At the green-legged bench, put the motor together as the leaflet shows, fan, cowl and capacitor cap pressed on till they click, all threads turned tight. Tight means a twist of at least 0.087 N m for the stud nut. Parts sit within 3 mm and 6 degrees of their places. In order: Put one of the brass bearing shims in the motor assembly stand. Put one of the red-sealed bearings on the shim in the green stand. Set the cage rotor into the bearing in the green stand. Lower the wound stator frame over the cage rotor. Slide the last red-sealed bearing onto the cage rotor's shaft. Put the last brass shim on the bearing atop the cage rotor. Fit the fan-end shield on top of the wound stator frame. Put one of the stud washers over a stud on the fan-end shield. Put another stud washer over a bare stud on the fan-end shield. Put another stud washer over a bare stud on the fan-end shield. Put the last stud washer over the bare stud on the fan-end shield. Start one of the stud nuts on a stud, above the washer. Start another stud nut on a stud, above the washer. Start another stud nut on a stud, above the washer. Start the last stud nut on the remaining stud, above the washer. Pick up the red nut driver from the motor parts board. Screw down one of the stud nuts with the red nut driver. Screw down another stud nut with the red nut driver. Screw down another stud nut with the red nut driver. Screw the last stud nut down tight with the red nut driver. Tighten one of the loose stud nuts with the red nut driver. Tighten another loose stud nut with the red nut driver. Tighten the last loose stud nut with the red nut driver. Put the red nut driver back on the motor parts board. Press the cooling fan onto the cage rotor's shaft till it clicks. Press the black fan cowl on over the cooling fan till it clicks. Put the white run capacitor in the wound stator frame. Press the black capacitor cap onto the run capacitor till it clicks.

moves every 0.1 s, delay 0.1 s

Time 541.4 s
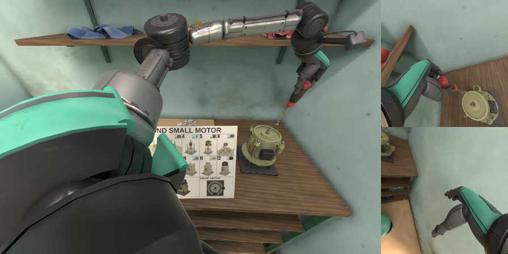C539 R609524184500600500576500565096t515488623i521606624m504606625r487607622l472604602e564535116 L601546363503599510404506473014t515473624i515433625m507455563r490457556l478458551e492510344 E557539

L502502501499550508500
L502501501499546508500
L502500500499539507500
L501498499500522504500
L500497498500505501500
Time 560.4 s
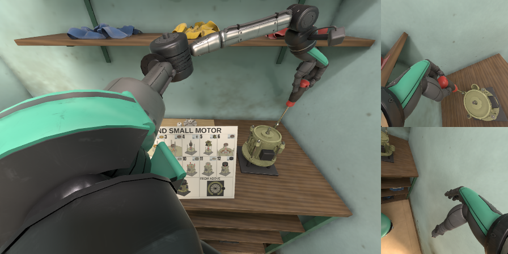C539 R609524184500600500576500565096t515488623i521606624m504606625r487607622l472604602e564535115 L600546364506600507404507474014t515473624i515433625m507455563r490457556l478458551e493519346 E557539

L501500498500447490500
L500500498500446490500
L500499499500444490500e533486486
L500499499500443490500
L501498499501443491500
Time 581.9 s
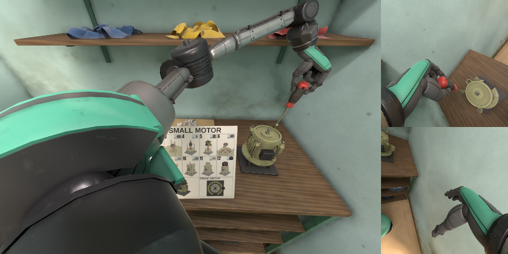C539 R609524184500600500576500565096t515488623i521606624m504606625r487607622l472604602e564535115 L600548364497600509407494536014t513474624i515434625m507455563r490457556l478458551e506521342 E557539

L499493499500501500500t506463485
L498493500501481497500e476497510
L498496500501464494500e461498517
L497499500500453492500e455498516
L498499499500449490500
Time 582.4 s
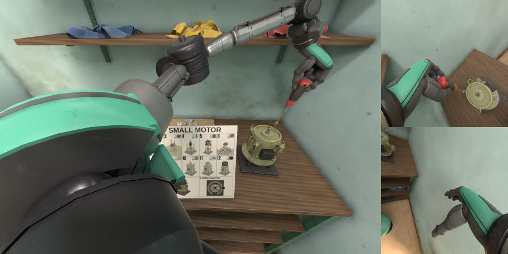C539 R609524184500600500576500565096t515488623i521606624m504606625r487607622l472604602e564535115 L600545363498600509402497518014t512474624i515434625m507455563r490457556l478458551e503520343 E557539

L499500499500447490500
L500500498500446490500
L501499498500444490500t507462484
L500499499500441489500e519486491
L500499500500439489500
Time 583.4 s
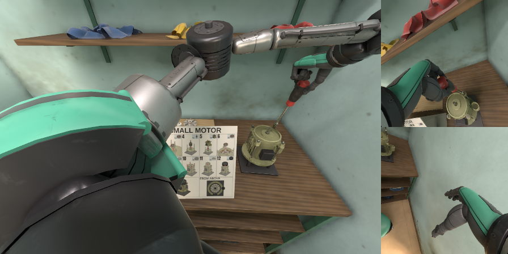C539 R609524184500600500576500565096t515488623i521606624m504606625r487607622l472604602e564535115 L600545363510598520529516406014t513474624i515434625m507455563r490457556l478458551e515513335 E557539

L499500499
hold
hold
hold
L500500499500501500500
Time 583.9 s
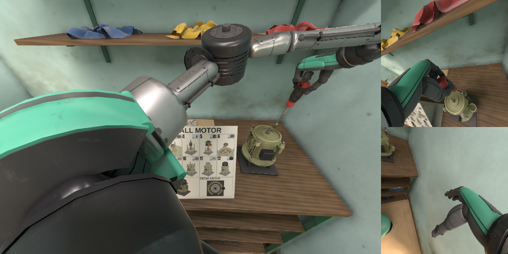C539 R609524184500600500576500565096t515488623i521606624m504606625r487607622l472604602e564535115 L600546363509597521544515412014t513474624i515434625m507455563r490457556l478458551e523514329 E557539

L500503499501507500500t507462483
L498506500501514500500
L497506500500519501500
L498505502500520502500
L500503503500519503500
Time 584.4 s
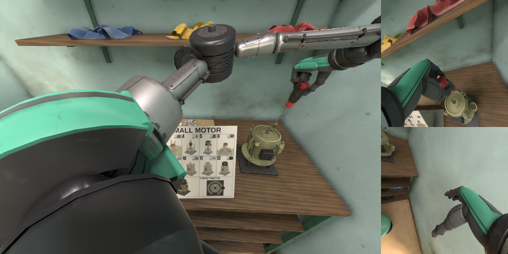C539 R609524184500600500576500565096t515488623i521606624m504606625r487607622l472604602e564535116 L600546363512597520526517405014t514474624i515434625m507455563r490457556l478458551e517514335 E557539

L501503503499519504500
L501504502499519504500
L501504501499520504500
L500503501499520504500
L499503501499519503500
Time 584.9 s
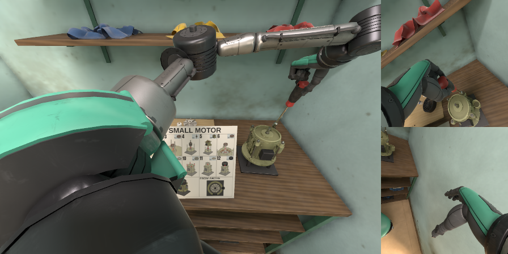C539 R609524184500600500576500565096t515488623i521606624m504606625r487607622l472604602e564535116 L600546363513598516492518402014t515474624i515434625m507455563r490457556l478458551e508515340 E557539

L499503501500512502500
L500503501500505501500
hold
hold
L500503501499501501500
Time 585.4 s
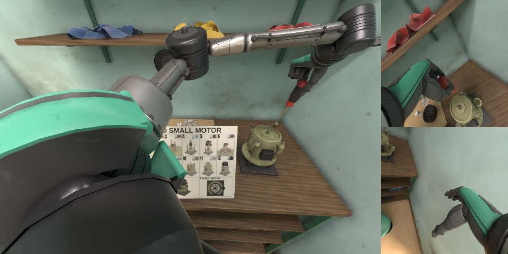C539 R609524184500600500576500565096t515488623i521606624m504606625r487607622l472604602e564535115 L600546363513598515478518404014t515474624i515434625m507455563r490457556l478458551e503516342 E557539

L500503502498508502500
L500503503498515503500
L500503503499519504500
L500503502499521504500
L501503501499521504500
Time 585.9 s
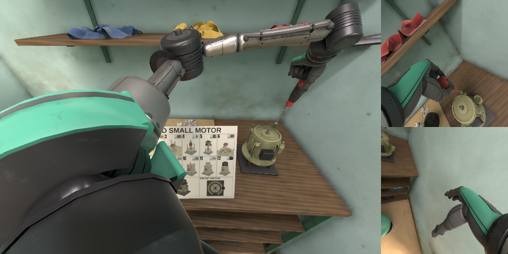C539 R609524184500600500576500565096t515488623i521606624m504606625r487607622l472604602e564535115 L600546363511599512458516411014t515474624i515434625m507455563r490457556l478458551e500517343 E557539

L501502501499521504500
L500500500500520503500
L500501500500520503500
L500501500499520503500
L500502501499520504500
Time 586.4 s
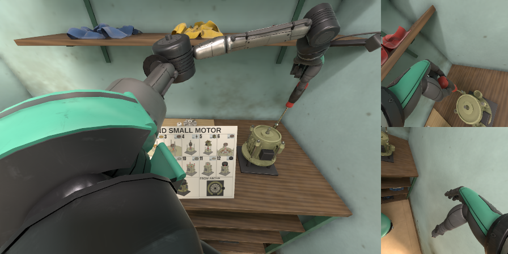C539 R609524184500600500576500565096t515488623i521606624m504606625r487607622l472604602e564535115 L600547364509599509431512429014t515474624i515434625m507455563r490457556l478458551e494519345 E557539

L500502501499520504500
L500502501500519504500
L500501501500513502500
hold
hold
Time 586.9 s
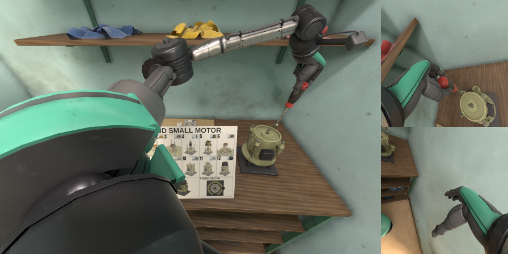C539 R609524184500600500576500565096t515488623i521606624m504606625r487607622l472604602e564535115 L600547364505600506411508455014t515474624i515434625m507455563r490457556l478458551e493521346 E557539

hold
L499500499500510502500
L499500499500521504500
L500500499499532506500
L501499500499540507500
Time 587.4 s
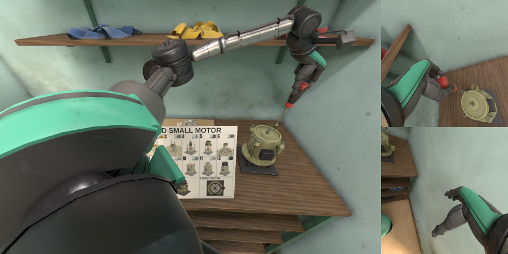C539 R609524184500600500576500565096t515488623i521606624m504606625r487607622l472604602e564535115 L600547364504600506405506468014t515474624i515434625m507455563r490457556l478458551e493522346 E557539

L501499500500545508500
L501499500501545508500
L501499499500538507500
L500498500500528506500
L500495500500514503500
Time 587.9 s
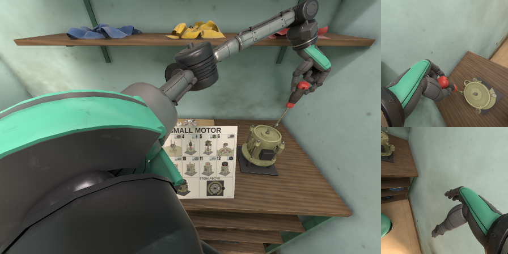C539 R609524184500600500576500565096t515488623i521606624m504606625r487607622l472604602e564535115 L600548363495600505410493542014t515474624i515434625m507455563r490457556l478458551e508523341 E557539

L499493500501500500500
L498494500501482497500e474499513
L497496500501467495500
L496499500500455492500
L498499499500449490500
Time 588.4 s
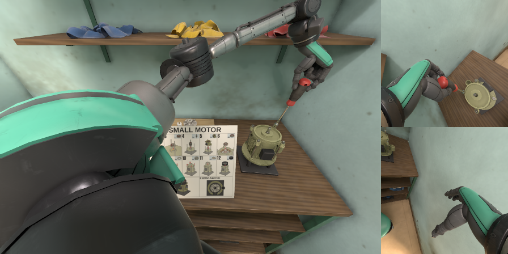C539 R609524184500600500576500565096t515488623i521606624m504606625r487607622l472604602e564535115 L600545363496600506402495520014t515474624i515434625m507455563r490457556l478458551e506521342 E557539

L498500499500447490500
L500500498500446490500
L500500498500444490500
L500500499500442489500
L500500500500439489500
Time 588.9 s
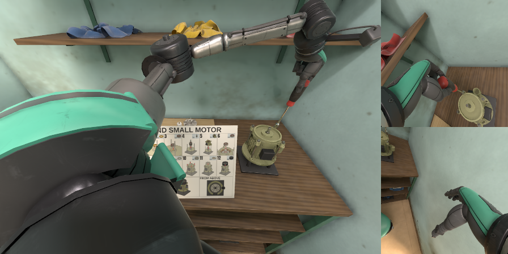C539 R609524184500600500576500565096t515488623i521606624m504606625r487607622l472604602e564535116 L599545363508599508427511432014t515474624i515434625m507455563r490457556l478458551e493520346 E557539

L500500500500437489500e539492484
L500499499500437489500
L501498498501437490500e555494469
L501500497500446492500
L500500497500468496500
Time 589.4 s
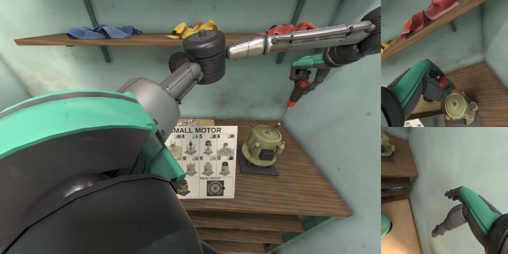C539 R609524184500600500576500565096t515488623i521606624m504606625r487607622l472604602e564535115 L600545363514597520527516405014t515474624i515434625m507455563r490457556l478458551e513517337 E557539

L499500499500488499500
hold
hold
hold
L500500499500501501500
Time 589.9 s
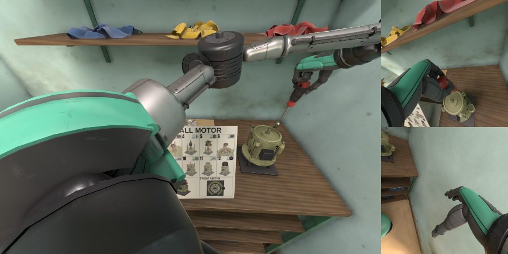C539 R609524184500600500576500565096t515488623i521606624m504606625r487607622l472604602e564535115 L600545363512597522544514412014t515474624i515434625m507455563r490457556l478458551e521517331 E557539

L501503499500506502500
L501506500500513504500
L500506501501518505500t504463484
L498505502500519505500
L498504503500519504500
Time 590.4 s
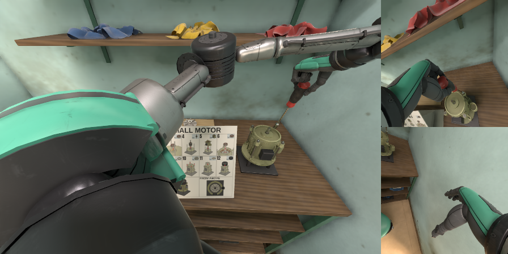C539 R609524184500600500576500565096t515488623i521606624m504606625r487607622l472604602e564535116 L600546363511597521526518405014t516474624i515434625m507455563r490457556l478458551e518517335 E557539

L500503503500519504500
L501500501500519503500
L500501500499519503500
L499502500500519503500
L499501501500519504500
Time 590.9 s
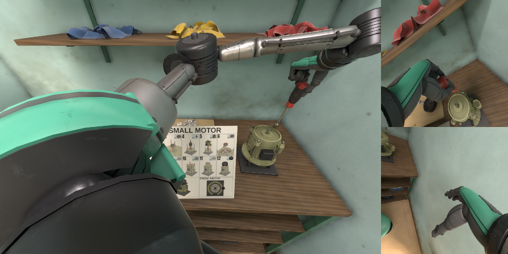C539 R609524184500600500576500565096t515488623i521606624m504606625r487607622l472604602e564535115 L600547363512598517496518402014t515474624i515434625m507455563r490457556l478458551e509518340 E557539

L500501501500513503500
L500501501499506501500
L501501500
hold
L500501500500500500500
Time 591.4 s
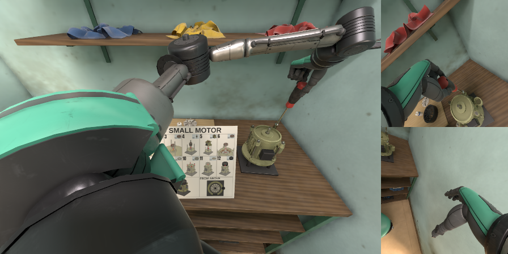C539 R609524184500600500576500565096t515488623i521606624m504606625r487607622l472604602e564535115 L600547363511598515477518404014t515474624i515434625m507455563r490457556l478458551e504519342 E557539

L500501501500506501500
L500501503499513502500
L501502503499518503500
L500502502500520504500
L500502501500520504500
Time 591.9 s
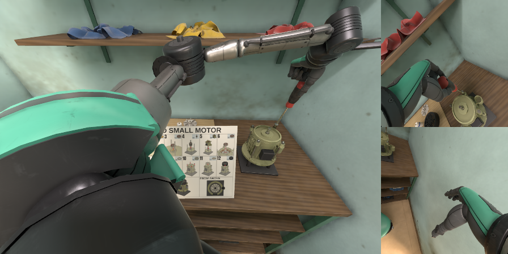C539 R609524184500600500576500565096t515488623i521606624m504606625r487607622l472604602e564535115 L600547364511599513459517410014t515474624i515434625m507455563r490457556l478458551e501520344 E557539

L500501501500520504500
L501501501499520504500
L501502501499521503500
L501502501499521503500
L500502501500520504500
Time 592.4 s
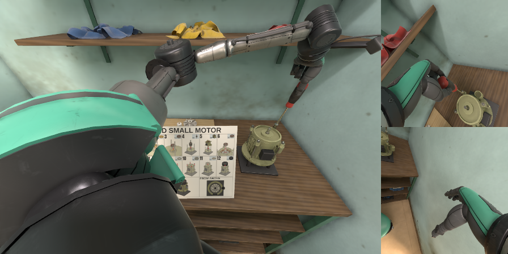C539 R609524184500600500576500565096t515488623i521606624m504606625r487607622l472604602e564535115 L600547364509599510429513431014t516474624i515434625m507455563r490457556l478458551e495522346 E557539

L500501501500520504500t503463484
L500500501500520503500
L500500500499514502500
hold
hold
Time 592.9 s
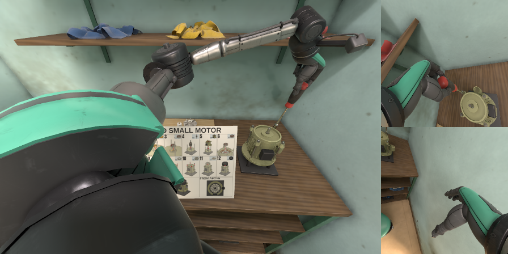C539 R609524184500600500576500565096t515488623i521606624m504606625r487607622l472604602e564535115 L600548364506600508411509455014t515474624i515434625m507455563r490457556l478458551e493524347 E557539

L500500500500510502500
L500500500500522504500
L500500500500533506500
L500500500500540507500
L501499501500545508500
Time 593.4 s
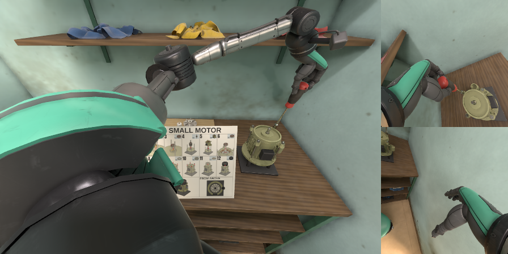C539 R609524184500600500576500565096t515488623i521606624m504606625r487607622l472604602e564535115 L600548363502600507401503487014t515474624i515434625m507455563r490457556l478458551e495525346 E557539

L501499501500545508500
L501499500500538507500
L501498499501528505500
L500494500501514503500
L499490500501500500500
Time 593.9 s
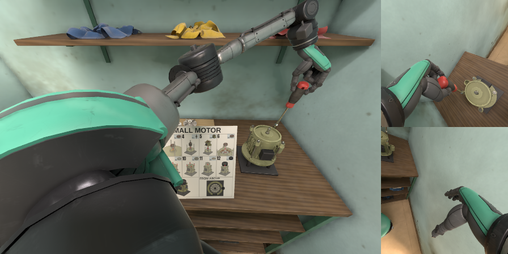C539 R609524184500600500576500565096t515488623i521606624m504606625r487607622l472604602e564535115 L600548363496600507413493548014t515474624i515434625m507455563r490457556l478458551e511524340 E557539

L498491500500481497500e476499511
L497495500500465494500e459503520
L497499500500453492500e453504519
L498499499500448490500
L499501498500446489500
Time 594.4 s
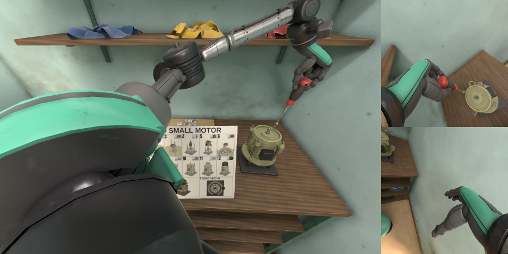C539 R609524184500600500576500565096t515488623i521606624m504606625r487607622l472604602e564535115 L600545364500600507400500500014t515474624i515434625m507455563r490457556l478458551e500523344 E557539

L500499498500446489500
L500499498500444490500e502491498
L500500499500442490500
L500499499500440489500e531488488
L500500499500439489500
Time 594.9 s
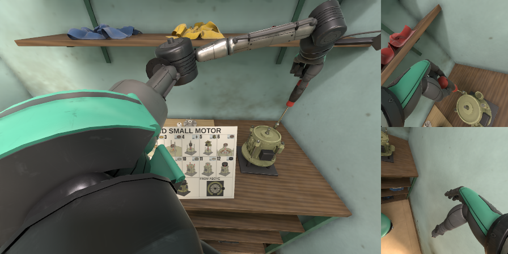C539 R609525184500600500576500565096t515488623i521606624m504606625r487607622l472604602e564535115 L600545363510599511445515418014t515474624i515434625m507455563r490457556l478458551e496521345 E557539

L501498500500438490500
L501498499500439490500e557494468
L501499498501454493500
L499499498501476497500
L498500499
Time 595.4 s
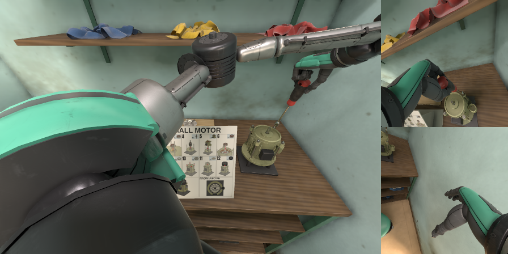C539 R609524184500600500576500565096t515488623i521606624m504606625r487607622l472604602e564535115 L600545363512597522535517408014t514474624i515434625m507455563r490457556l478458551e518518334 E557539

hold
hold
hold
L501500499500502500500
L500504499500508501500
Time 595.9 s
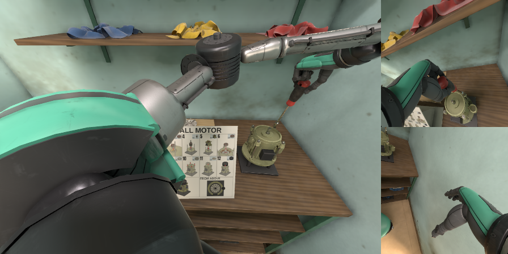C539 R609524184500600500576500565096t515488623i521606624m504606625r487607622l472604602e564535115 L600545363511597522538517409014t514474624i515434625m507455563r490457556l478458551e520518332 E557539

L499507500500515502500
L498507501500519503500
L498504501500520503500
L499503500499520503500
L500503500499519504500
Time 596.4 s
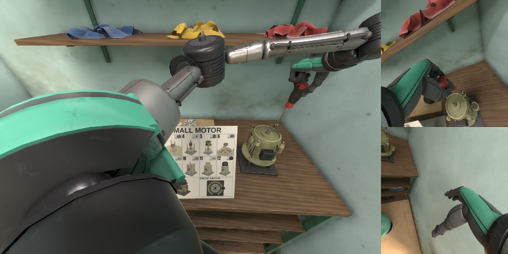C539 R609524184500600500576500565096t515488623i521606624m504606625r487607622l472604602e564535115 L600547363513597519510518402014t514474624i515434625m507455563r490457556l478458551e513519338 E557539

L501502500500519504500
L501501500500519503500
L500501501500519503500
L499502501499519504500
L499502501499520504500
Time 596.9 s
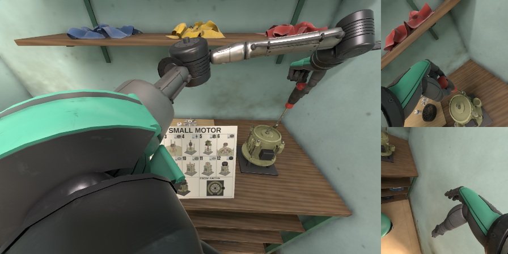C539 R609524184500600500576500565096t515488623i521606624m504606625r487607622l472604602e564535115 L600548363512598515476518404014t514474624i515434625m507455563r490457556l478458551e505521342 E557539

L500502501499520503500
L501502502500519503500
L501502502500519503500
L500502501499519504500
L500502501499519504500
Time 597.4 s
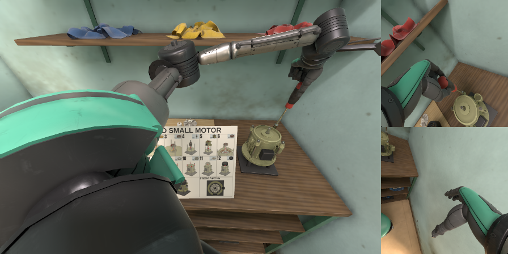C539 R609524184500600500576500565096t515488623i521606624m504606625r487607622l472604602e564535115 L600548363511599512445516418014t514474624i515434625m507455563r490457556l478458551e498522345 E557539

L500502501499519504500
L500502502500519503500
L500502501500519503500
L500502501499519504500
L500502501499520504500
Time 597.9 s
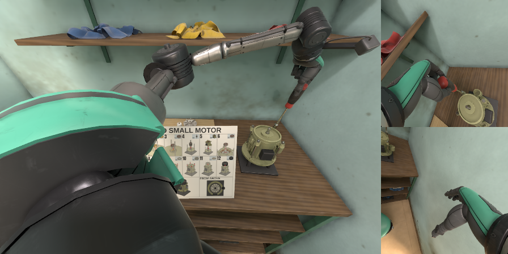C539 R609524184500600500576500565096t515488623i521606624m504606625r487607622l472604602e564535115 L600548363508599509420512442014t514474624i515434625m507455563r490457556l478458551e493524347 E557539

L501503501499520504500
L501503501500519504500
L501502501500519504500
L500502501499519504500
L500503501499519504500
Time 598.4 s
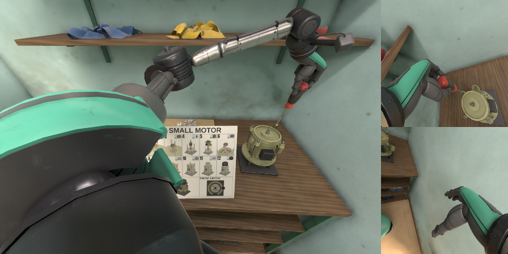C539 R609524184500600500576500565096t515488623i521606624m504606625r487607622l472604602e564535116 L600548363505600507405507469014t514474624i515434625m507455563r490457556l478458551e494526347 E557539

L501503501500519504500
L501502501500519504500
L501502501499519505500
L500503501499519505500
L500503500500520504500
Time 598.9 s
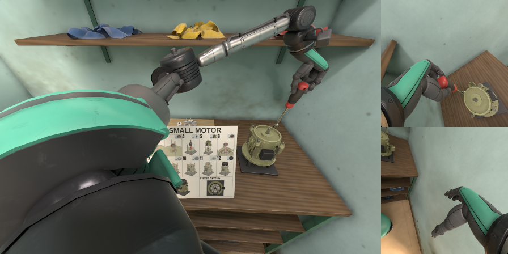C539 R609524184500600500576500565096t515488623i521606624m504606625r487607622l472604602e564535115 L600548364500600505400500505014t514474624i515434625m507455563r490457556l478458551e498526346 E557539

L500503500500520504500
L500502501500519504500
L501502501500519505500
L501502501500519505500
L501502500500518504500
